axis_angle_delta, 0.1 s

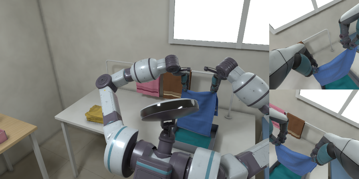R 702 -117 1214, 8 16 -98, 100 5 9, 0, tips 21 50 153, 30 64 155, 6 63 154. L 701 58 1196, 7 -16 -99, -100 4 -8, 0, tips 22 -46 154, 30 -64 155, 6 -63 155. Base. Camera -554 -242 1816, 78 43 -44, 46 -88 -4

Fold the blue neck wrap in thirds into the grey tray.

right position: -1.1 0.0 -1.2; rotation: -0.55 0.83 0.09 0.5; gripper: 0.0; thumb: 0.2 1.3 -0.5; index: -0.1 -1.1 -0.4; middle: 0.0 -0.2 -0.1
left position: -1.1 0.0 -1.3; rotation: 0.23 0.97 0.00 0.7; thumb: 0.1 -1.8 -0.6; index: -0.1 1.3 -0.5; middle: 0.1 0.4 -0.2
base: 0.0 0.0 0.0
